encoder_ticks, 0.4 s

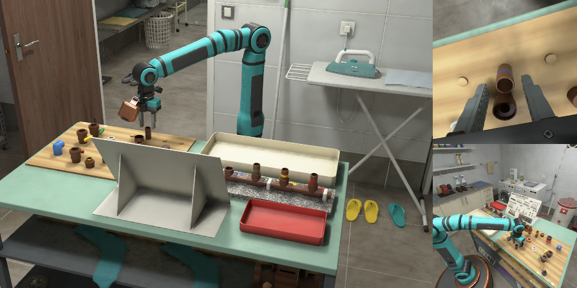R joints 10 -6 109 0 77 -38, 583 -89 934, 0 0 -100, -47 88 0, 43. Base. Camera 1664 1472 1811, -61 -65 -46, -73 68 2
2159,1979,3286,2049,2924,1619,43,0,0,2048

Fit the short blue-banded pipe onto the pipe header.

2158,1983,3316,2049,2890,1620,43,0,0,2048
